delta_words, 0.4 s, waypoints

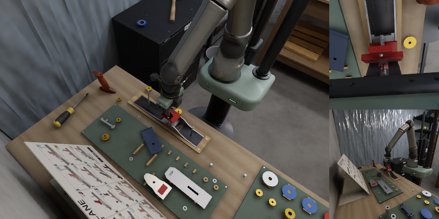R 38 742 511, 0 100 0, 63 0 78, 13. Base. Camera 1639, 2 82 57, 100 -3 0

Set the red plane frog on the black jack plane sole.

R right 1 down 4 tipaway 0 close 13 B500500500
